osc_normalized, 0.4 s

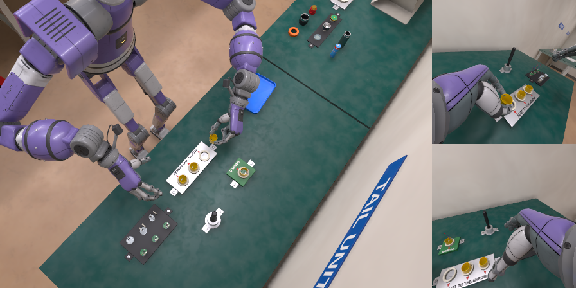R 434 -275 173, 32 52 -79, 85 -52 0, 96, tips 15 -12 123, 21 106 124, 4 106 125, -13 107 122. L 477 -20 90, -35 -68 -65, -89 45 1, 12, tips 15 -29 124, 15 -67 125, 7 -45 63, -10 -43 56. Base. Camera 722 -396 1128, -20 32 -93, 78 63 5

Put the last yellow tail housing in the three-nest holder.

[0.000, 0.000, 0.000, 0.000, 0.000, 0.000, -1.00, 0.000, 0.000, 0.000, 0.000, 0.000, 0.000, 0.000, 0.000, 0.000, 0.000, 0.000, 0.000, 0.027, -0.258, -0.151, 0.000, -0.004, -0.681, 1.00, 0.000, 0.000, 0.000, 0.000, 0.000, 0.000, 0.000, 0.000, 0.000, 0.000, 0.000, 0.000, 0.000, 0.000, 0.000]
